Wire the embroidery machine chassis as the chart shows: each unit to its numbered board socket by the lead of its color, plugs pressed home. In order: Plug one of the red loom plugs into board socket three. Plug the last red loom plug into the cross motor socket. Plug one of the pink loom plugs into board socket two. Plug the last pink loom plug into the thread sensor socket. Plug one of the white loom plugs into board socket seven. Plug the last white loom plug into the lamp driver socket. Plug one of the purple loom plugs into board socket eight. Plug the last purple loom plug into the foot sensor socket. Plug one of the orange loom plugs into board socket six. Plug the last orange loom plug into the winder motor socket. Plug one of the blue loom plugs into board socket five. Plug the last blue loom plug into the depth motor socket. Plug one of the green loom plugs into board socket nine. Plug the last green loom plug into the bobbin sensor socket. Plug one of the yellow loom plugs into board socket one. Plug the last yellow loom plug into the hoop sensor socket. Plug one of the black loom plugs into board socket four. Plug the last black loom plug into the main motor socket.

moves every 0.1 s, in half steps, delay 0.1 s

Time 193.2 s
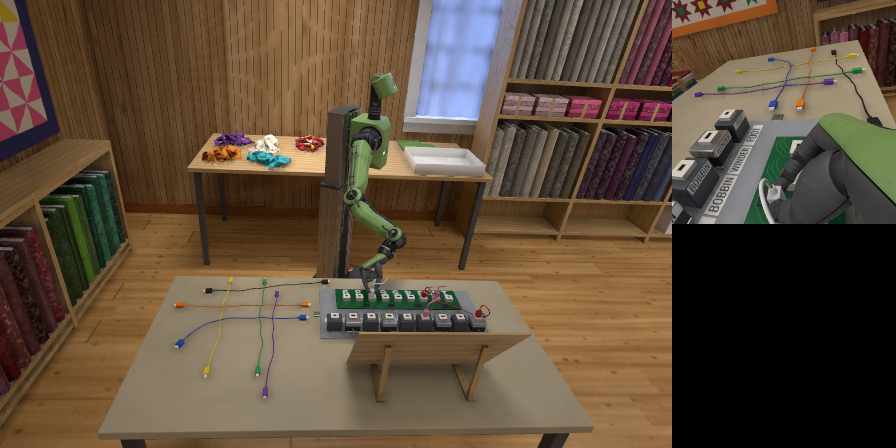C528 R545725547507571430400507497002t514534624i518557626m507544562r490543556e530682644

R505506509
R507506510501500501500
R507506510
R507504507
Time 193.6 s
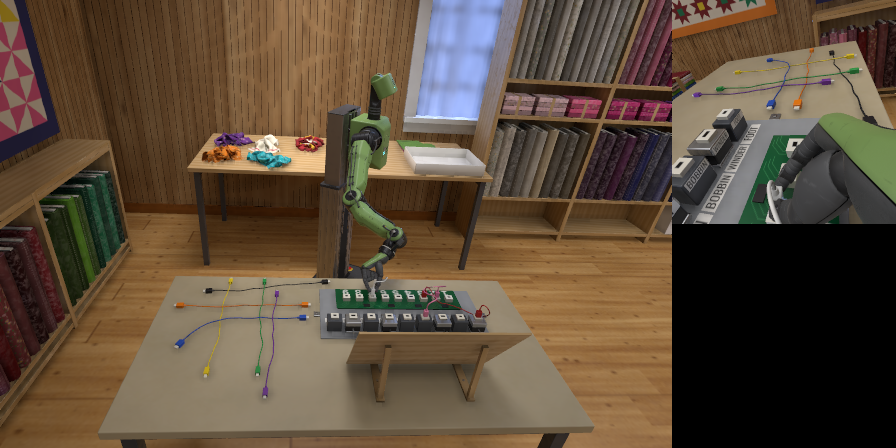C528 R546725549507571430400506497002t513534624i518557626m507544562r490543556e529683645

R501504504500500500500
R499504501
R497506497
R496506493501498501500
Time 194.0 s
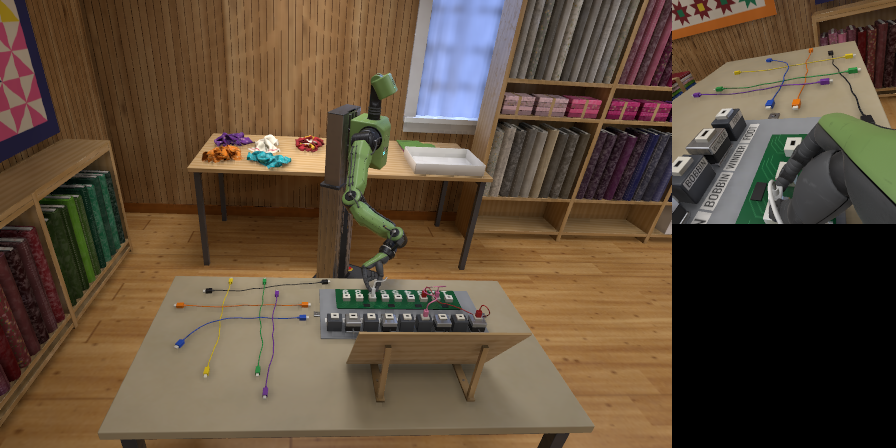C528 R546725549507571430400506497002t514534624i518557626m507544562r490543556e528683645

R499508493503496500500
R499510493
R499514496501496501500
hold
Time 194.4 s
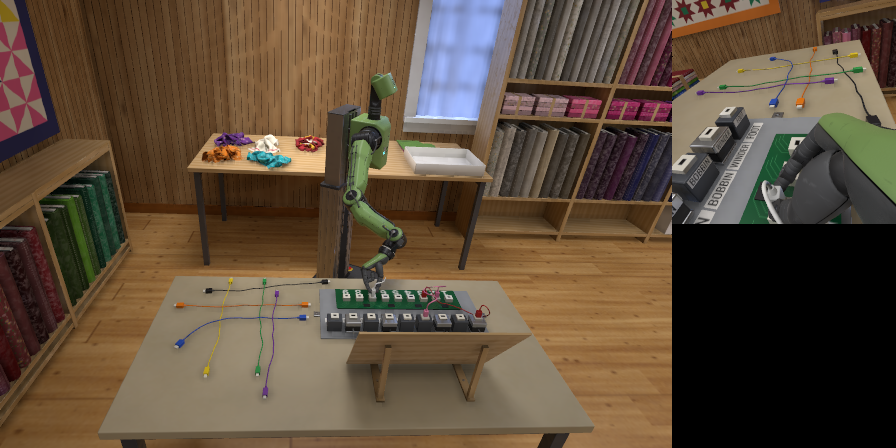C528 R546725548508571430400506495002t514534624i518557626m507544562r490543556e529683645

R499514499
hold
hold
R496512501500492506500
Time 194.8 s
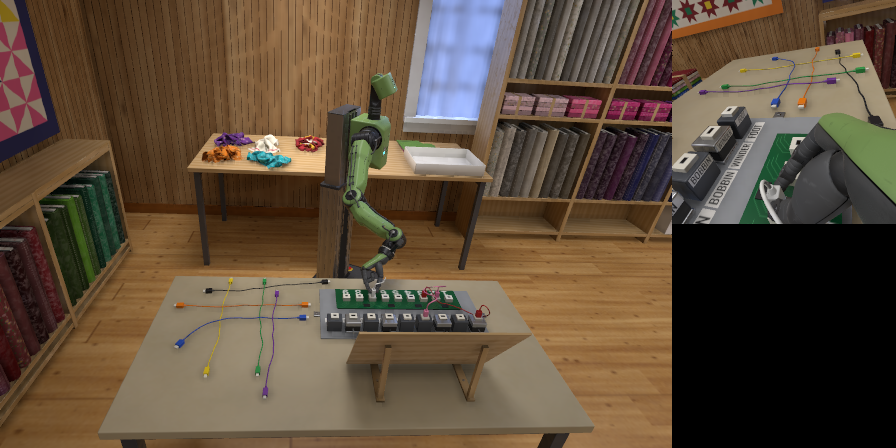C528 R546726548509571430400506494002t515534624i518557626m507544562r490543556e529683645

R496510501497484511500
R494510500497486508500
R496512498501498501500
R499512499505518490500
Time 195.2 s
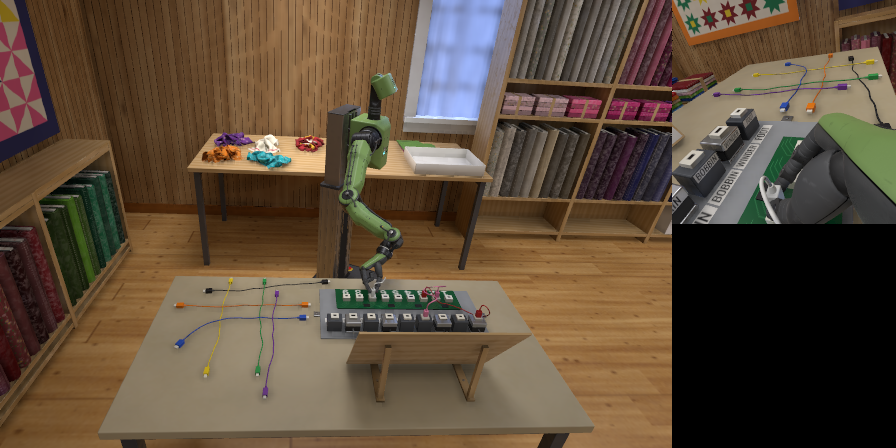C528 R546726548511570429401501486002t516534625i518557626m507544562r490543556e524683645

R501512499508532482500
R500512500509524486500
R500512500504508496500
R497512500500492506500
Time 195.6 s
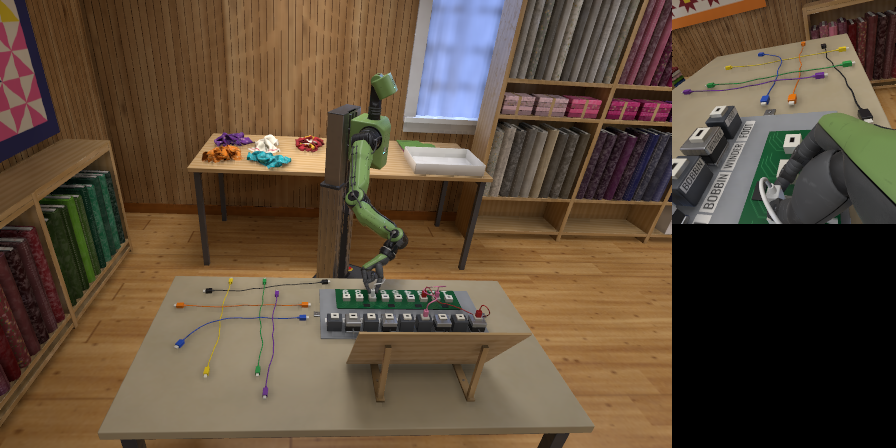C528 R546726548506572431401511502002t515534624i518557626m507544562r490543556e532683644

R497510500498484510500t501517494i501484493
R499510499500486508500
hold
hold
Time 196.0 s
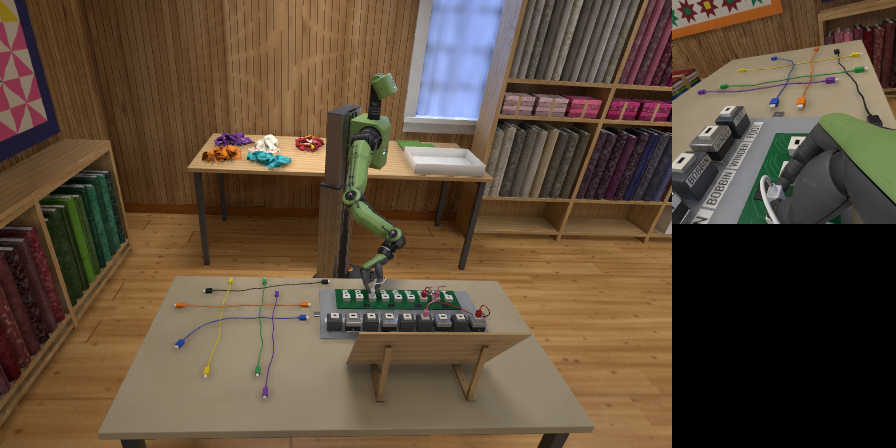C528 R546726548509571430400506494002t515534624i517557625m507544562r490543556e529683645

R499514501t502521492i503480492
R499516501501498501500t503531487i505471486m500500501r500500501
R499518501501496501500t503533484i505468483
R497520500503496503500t503533484
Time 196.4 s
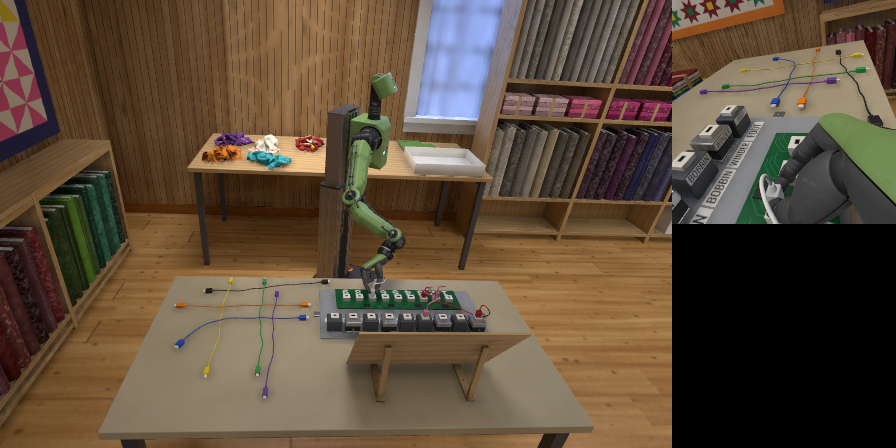C528 R546726549509571430400505493001t516535624i517557625m507544563r490543556e528683645

R499524499503496503500r500501499
R500528497504494502500m500501499
R500528497504494502500
R497526500
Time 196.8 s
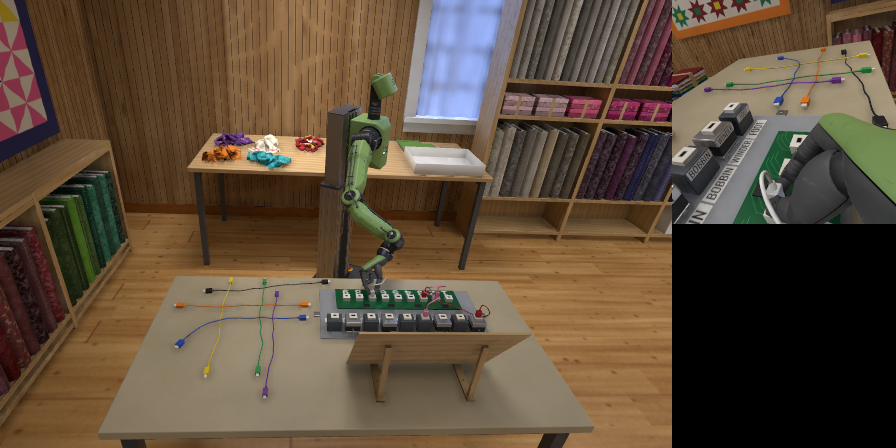C528 R546728548510572431401504489001t517535624i517557625m507545563r490544556e527684645

R497528500
R499526499504498502500
hold
hold
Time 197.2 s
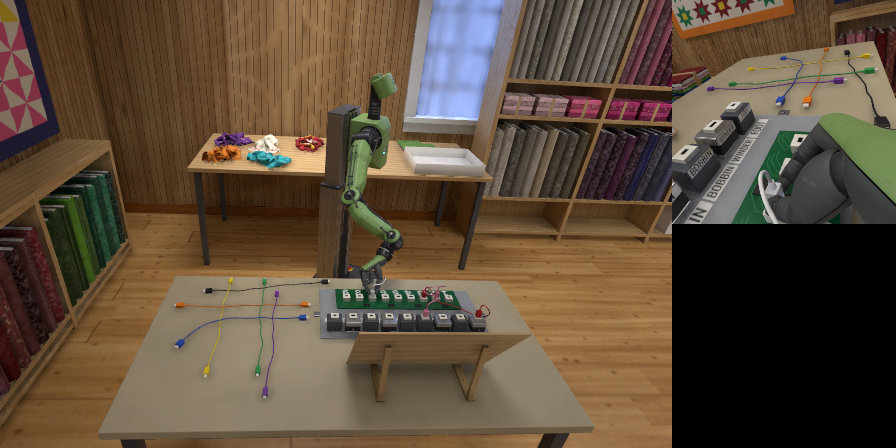C528 R546728548511572431401504488001t518535624i517557625m507545562r490544555e527684645

R499514501501506499500t500517494i502482493
R499506501503510497500t500501500i500499500
R500506500t500499500i500502500
R500506503501502499500t501498500i501503500
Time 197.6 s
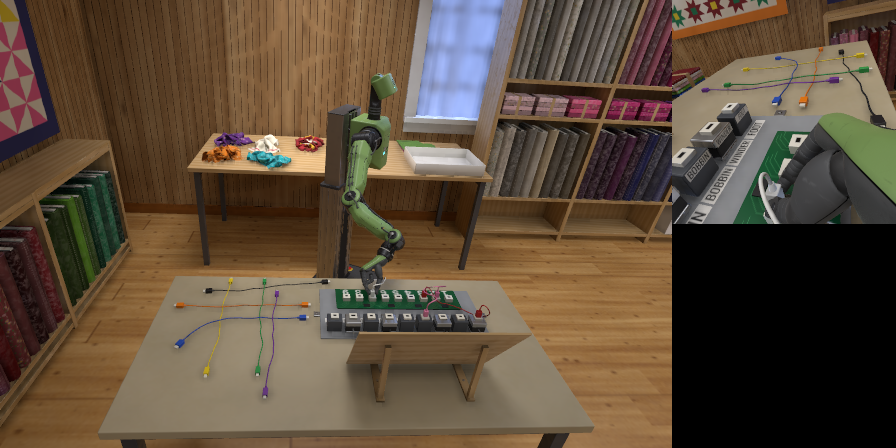C528 R546728548509572431400505492003t518533624i516558626m507545562r490544555e528684645

R499502501t500497499i500503499
Rt499495500i500506500m500500502r500499502
R500498500500500500500t497496500i499505500m500497504r500499505
R498498504t497498500m499499505r500499505
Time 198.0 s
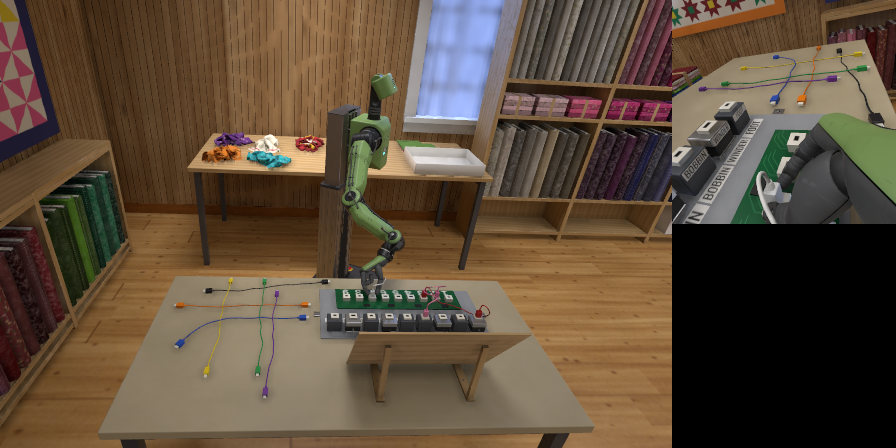C528 R546728548509572431400505492010t518529624i516563625m507545563r490543557e528684645

R495490521504508507500t498500500m499498508r500499505
R487478542507514513500m500500506r500499505
R476460556505520520500m500500503r500499504
R474446563502518523500t499497500i499503500m500500502r500499503
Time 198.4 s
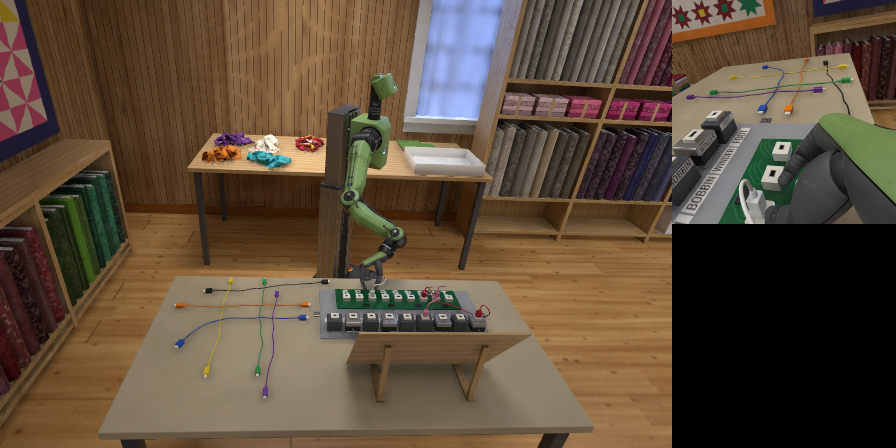C528 R543725555499574433400498500011t516528624i516566625m506543571r490541564e527684646

R513456570495498518500m500500502r500499502
R556476580490476507500
R572492591489466500500t500499500m500501502
R572502600492462494500
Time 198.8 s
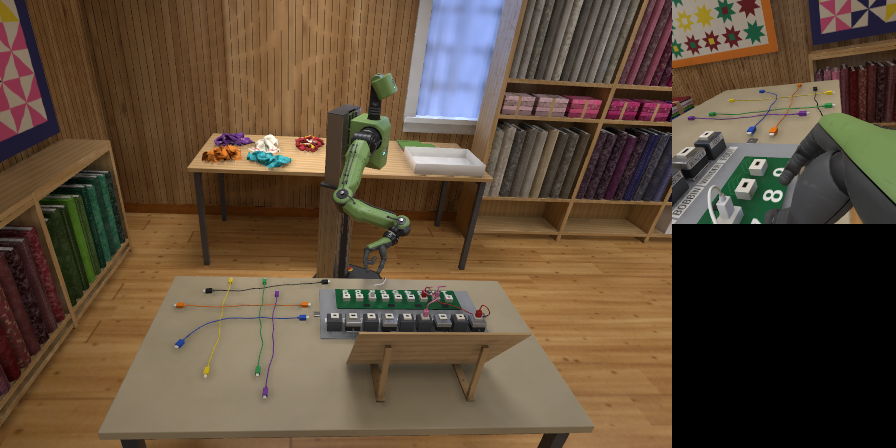C528 R551717573499569428401489490015t515525624i515568626m507543574r490540566e515683648

R563508605497464491500
R553510603502466490500
R540508592502472490500i500499500
R527506573503480492500
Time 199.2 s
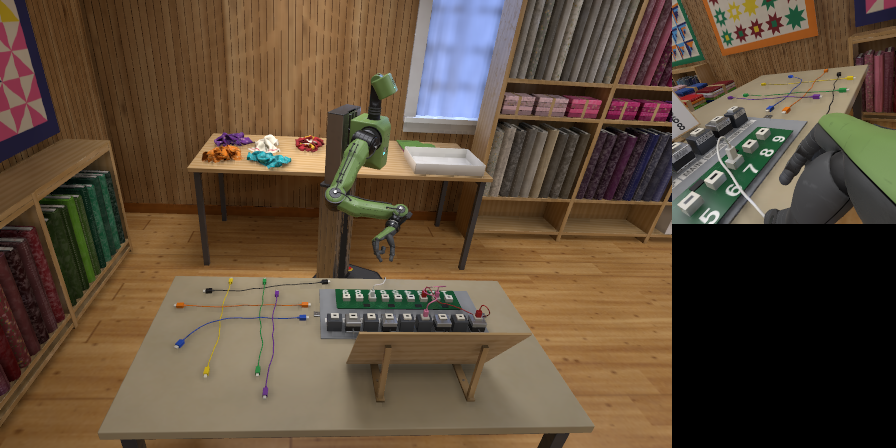C528 R562718592519568429405494469016t515525624i515569626m507544574r490540566e508684651

R516504543503488494500
hold
hold
hold
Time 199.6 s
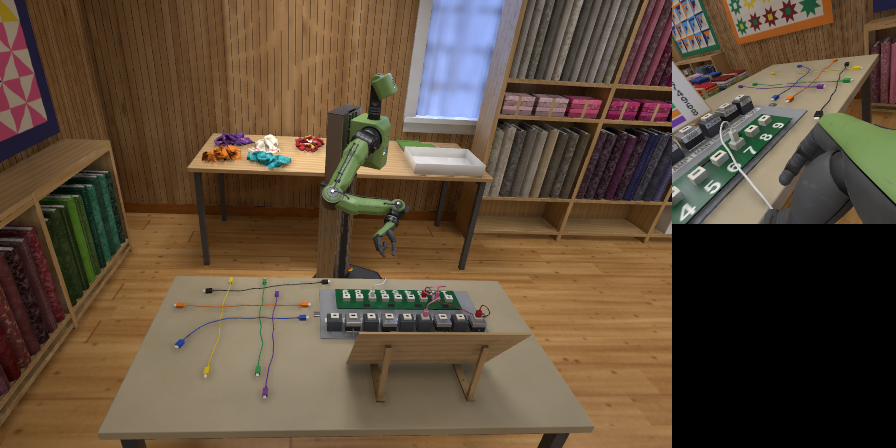C528 R565719600526568431408497462016t515525624i515568626m507544574r490540566e504683652

hold
hold
B496500505
B487500519
R500498503 B477499534
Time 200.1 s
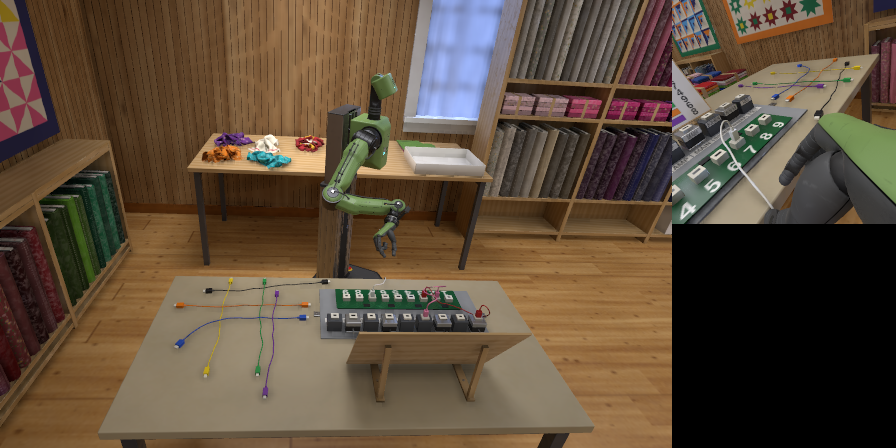C528 R565719600527568432408497461016t515525624i515568626m507544574r490540566e504684653

B472499540
B478499531
hold
R504504496
